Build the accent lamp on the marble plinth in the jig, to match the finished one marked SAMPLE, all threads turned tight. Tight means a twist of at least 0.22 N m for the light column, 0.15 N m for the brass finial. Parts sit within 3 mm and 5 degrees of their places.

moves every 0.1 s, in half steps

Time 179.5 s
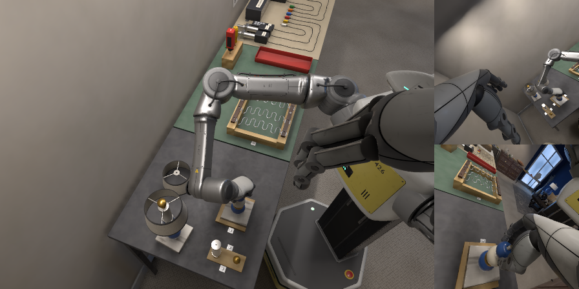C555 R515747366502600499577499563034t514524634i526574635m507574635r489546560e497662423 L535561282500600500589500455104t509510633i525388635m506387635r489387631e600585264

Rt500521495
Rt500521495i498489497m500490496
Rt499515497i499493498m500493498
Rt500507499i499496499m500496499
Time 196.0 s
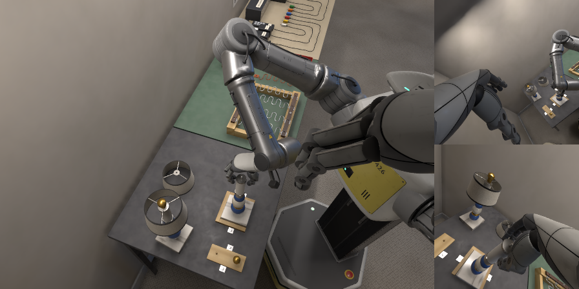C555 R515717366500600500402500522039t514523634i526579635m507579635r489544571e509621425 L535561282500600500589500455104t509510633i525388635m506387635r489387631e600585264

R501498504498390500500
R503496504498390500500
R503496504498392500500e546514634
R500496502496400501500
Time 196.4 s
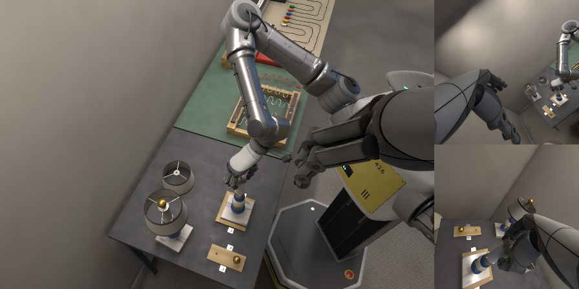C555 R515717366500600501417501445040t514523634i526579635m507579635r489544571e515622452 L535561283500600500589500455104t509510633i525388635m506387635r489387631e600585264

R500498500496412499500
R500496498496444499500e525504544
hold
hold
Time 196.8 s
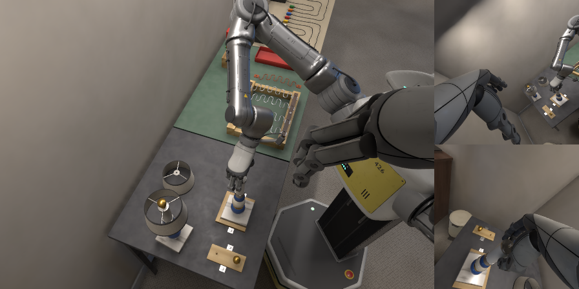C555 R515717366500600499447500415040t514523634i526579635m507579635r489544571e521623463 L535561283500600500589500455104t509510633i525388635m506387635r489387631e599585264

hold
hold
hold
Rt500502500i500497500m500497500
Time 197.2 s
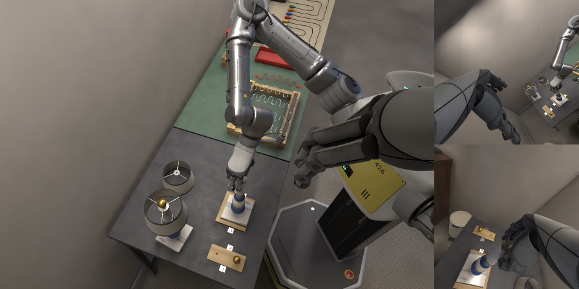C555 R515717366501600499447500415040t514523634i526579635m507579635r489544571e521623463 L535561282500600500589500455104t509510633i525388635m506387635r489387631e599585264

R502500502500502500500t501506500i500493500m500493500
R502498500500504500500t501509500i500495500m500495500
R502498500500504500500t501503500i500495500m500495500
R502498500500504500500t500499500i500499500m500499500
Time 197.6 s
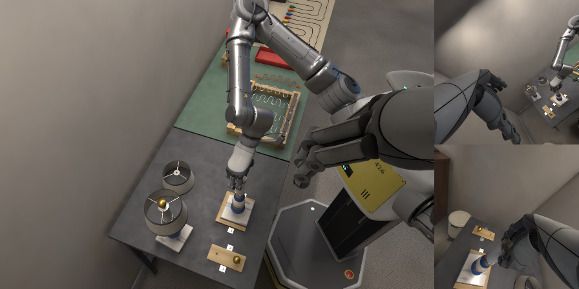C555 R515717366501600499445500417029t515527634i526573636m507573636r489544571e521623463 L535561283500600500589500455104t509510633i525388635m506387635r489387631e599585264

R502498500500508500500t500505499i500497499m500497499r500500499
R504500499500520500500t501512497i499494498m500495498r500500497
R504500501500536500500t501516496i499493498m500493497
R504498499500566500500t501515496r500500497
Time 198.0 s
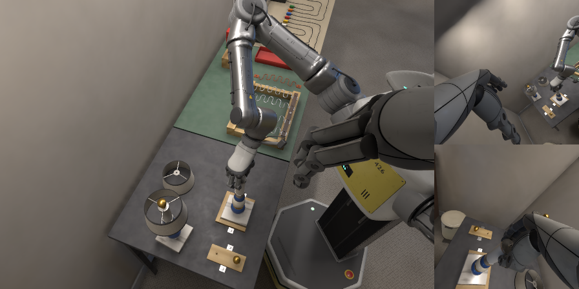C555 R515717366501600498433500426027t515529634i526572635m507572635r489544568e519623461 L535561283500600499589500455104t509510633i525388635m506387635r489387631e599585264

R504498499502592502500t501515496i499492498m499493497r500500497e454488399
R504498497502606502500t501514497m499493498r500500497
R504498497502608502500t501514497r500500497e456490358
R504498499502610502500t501515496r500501497
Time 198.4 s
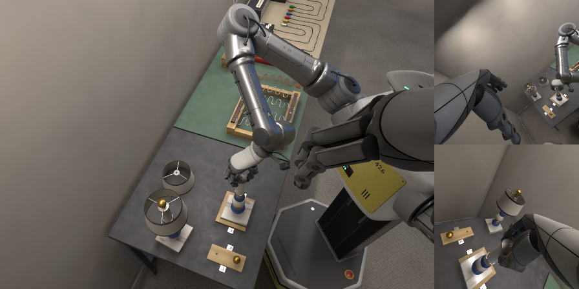C555 R515717366501600498401501488027t515529634i526572635m506571635r489544565e511622438 L535561282500600500589500455104t509510633i525388635m506387635r489387631e600585264

R504498499502610502500t501515496r500501497
R504498499502608502500t501515496e480516398
R502500500504608501500t501515496r500501498
R502498500504608499500t501515496
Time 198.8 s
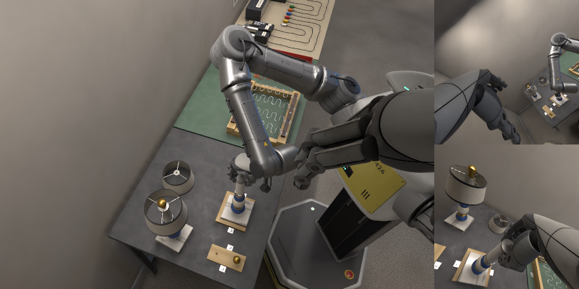C555 R515717366499600499422500563026t515529634i526572635m506571635r489545562e507624417 L535561282500600500589500455104t509510633i525388635m506387635r489387631e600585264

R502498500502610500500t501515496r500501499e486530462
R502500500500608500500t501515496r500501499
R502500502500608500500t501515496
R502498502500608500500t501514496e488530511
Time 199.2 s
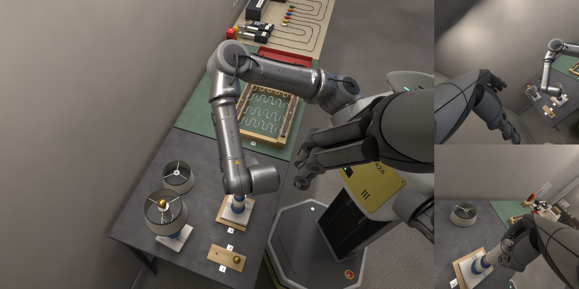C555 R515717366498600500490500600026t515529634i526572635m506571635r489546560e504631413 L535561282500600500589500455104t509510633i525388635m506387635r489387631e600585264

R502498502500608498500t501514496
R500498500500610498500t501515496
R500500502500610498500t501515496e493524550
R502500502498608500500t501514496
